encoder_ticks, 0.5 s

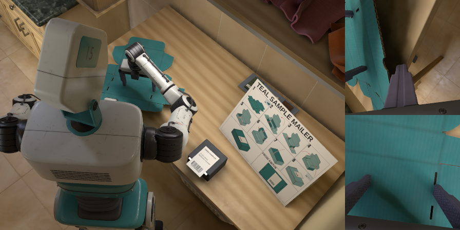R joints 49 12 -51 80 41 -103 55, 515 -86 34, 6 0 -100, -15 -99 0, 128. L joints 46 19 -93 119 6 -95 -3, 390 -2 22, 62 -9 -78, -77 12 -63, 0. Torso joints 395. Base. Camera -417 -262 1430, 49 1 -87, 6 -100 2
2607,2184,1472,2958,2517,878,2675,128,2571,2259,989,3401,2118,972,2015,0,395,0,0,2048

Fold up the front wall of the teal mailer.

2586,2178,1461,2915,2501,927,2657,128,2571,2258,990,3398,2120,975,2014,0,395,0,0,2048
